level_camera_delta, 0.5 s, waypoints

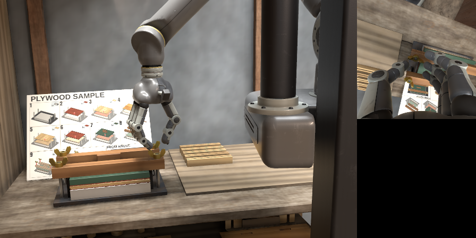R -76 280 1037, 0 100 0, -92 0 -38, 36, tips 0 -31 176, 30 28 178, 0 29 178, -30 29 178. Base. Camera 1265, -1 21 98, 100 3 0

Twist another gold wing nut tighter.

R355500524505434503501t500500500i500500500m500500500r500500501 B500500500
